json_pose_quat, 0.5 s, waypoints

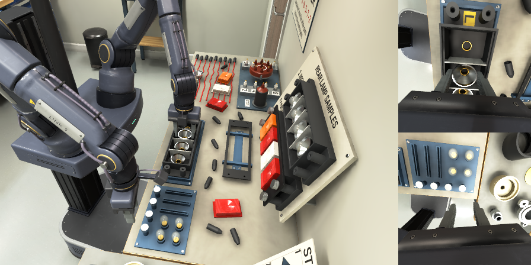R 403 -347 133, 0 0 -100, 34 -94 0, 37. L 395 58 51, 0 0 -100, 99 16 0, 52. Base. Camera 681 -679 773, -22 71 -67, 95 31 2
{"right": {"position": [0.403, -0.347, 0.133], "rotation": [0.002, 0.985, 0.171, 0.000], "gripper": 0.037}, "left": {"position": [0.395, 0.058, 0.051], "rotation": [0.000, -0.648, -0.762, -0.001], "gripper": 0.052}, "base": [0.000, 0.000, 0.000]}

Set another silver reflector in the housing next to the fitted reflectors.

{"left": {"position": [0.395, 0.058, 0.043], "rotation": [-0.001, -0.642, -0.767, -0.001], "gripper": 0.062}}
